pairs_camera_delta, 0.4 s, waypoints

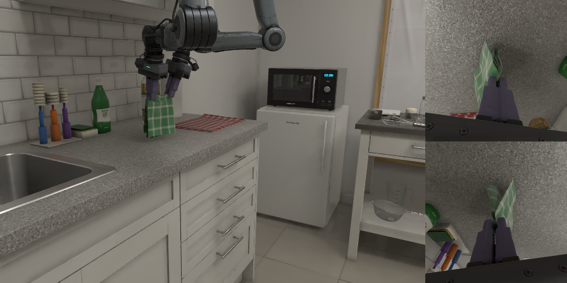R -164 -185 1336, -32 94 9, 83 33 -44, 8. L -219 -164 1250, -13 90 41, -84 -32 45, 3. Base. Camera 1220, 1 -97 -24

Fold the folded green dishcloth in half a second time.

R: position x=-2 y=-1 z=+2 rotation rx=+0.0 ry=-1.5 rz=-0.4 grip=-4 | L: position x=+0 y=+0 z=+0 rotation rx=+0.4 ry=-1.7 rz=-0.4 grip=-3 | base forward=+0 left=+0 turn_left=+0.0
